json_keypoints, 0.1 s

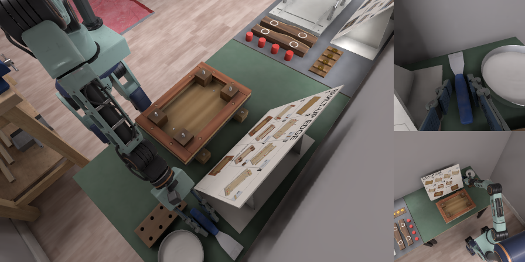R 769 -143 33, 77 0 -64, 0 -100 1, 37. Base. Camera 821 -193 706, -35 34 -87, 76 65 -5
{"arm": {"points": [676.8, -142.6, 110.1, 768.6, -114.3, 32.8, 768.8, -171.3, 33.2]}, "base": [0.0, 0.0, 0.000]}

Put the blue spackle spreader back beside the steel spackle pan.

{"arm": {"points": [678.9, -149.6, 151.7, 768.1, -120.6, 71.6, 768.8, -177.6, 71.9]}}
